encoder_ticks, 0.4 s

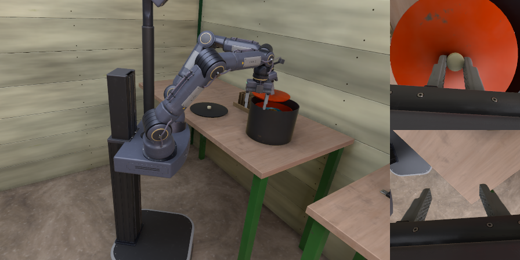R joints -25 41 20 66 -27 90 -45, 483 19 244, -1 0 -100, 100 0 -1, 75. L joints 4 27 18 73 -40 71 38, 587 256 250, 32 12 -94, 34 -94 -1, 25. Torso joints 587. Base. Camera 311 -1191 681, -8 89 -44, 99 12 6
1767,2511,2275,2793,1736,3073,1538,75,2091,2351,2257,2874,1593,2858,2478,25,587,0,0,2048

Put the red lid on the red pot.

1766,2510,2275,2794,1736,3073,1538,75,2091,2350,2257,2875,1594,2858,2479,0,587,12,-14,2050
